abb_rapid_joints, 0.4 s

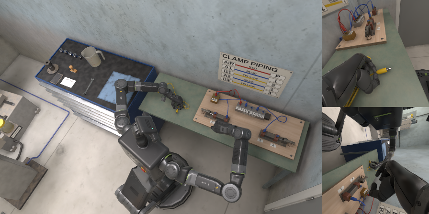R joints 123 74 -97 102 143 -77 -108, 425 -263 218, 50 36 -79, -58 82 0, 11, tips 18 28 106, 17 66 108, 7 44 74, -10 40 66, -21 39 60. L joints 87 53 -95 105 108 -45 -7, 434 115 -21, -30 -21 -93, -58 82 0, 0, tips 18 -38 106, 20 -51 108, 6 -44 63, -10 -41 57, -21 -41 51. Torso joints 233. Base. Camera -91 -534 1594, 25 42 -87, 66 -73 -16
T_ROB_R: MoveAbsJ [122.7,74.4,-96.9,102.3,143.3,-77.1,-107.5], vmax, fine, tool0;
T_ROB_R: g_MoveTo 11.2;
T_ROB_R: Set_thumb [17.6,28.5,106.5];
T_ROB_R: Set_index [17.3,65.7,108.1];
T_ROB_R: Set_middle [6.6,43.6,74.1];
T_ROB_R: Set_ring [-9.6,39.9,66.1];
T_ROB_R: Set_little [-21.2,38.7,59.7];
T_ROB_L: MoveAbsJ [87.3,53.5,-94.9,105.5,107.9,-44.9,-7.2], vmax, fine, tool0;
T_ROB_L: g_MoveTo 0.0;
T_ROB_L: Set_thumb [17.6,-37.8,106.4];
T_ROB_L: Set_index [19.5,-51.2,108.2];
T_ROB_L: Set_middle [6.2,-44.1,63.3];
T_ROB_L: Set_ring [-9.7,-41.3,56.9];
T_ROB_L: Set_little [-21.5,-40.9,51.3];
Set_torso [233.3];
Set_base [0.0,0.0,0.0];

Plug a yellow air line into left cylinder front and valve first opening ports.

T_ROB_R: g_MoveTo 11.4;
T_ROB_R: Set_thumb [17.5,28.6,106.4];
T_ROB_R: Set_index [17.2,66.3,108.1];
T_ROB_R: Set_middle [6.6,43.6,74.2];
T_ROB_R: Set_ring [-9.7,39.9,65.6];
T_ROB_R: Set_little [-20.7,38.7,59.1];
T_ROB_L: MoveAbsJ [88.6,53.9,-94.0,106.0,108.5,-46.4,-6.4], vmax, fine, tool0;
T_ROB_L: Set_thumb [18.7,-49.3,99.9];
T_ROB_L: Set_index [21.2,-40.3,100.7];
T_ROB_L: Set_middle [6.2,-44.3,63.1];
T_ROB_L: Set_ring [-10.4,-42.9,55.5];
T_ROB_L: Set_little [-21.1,-41.0,51.1];
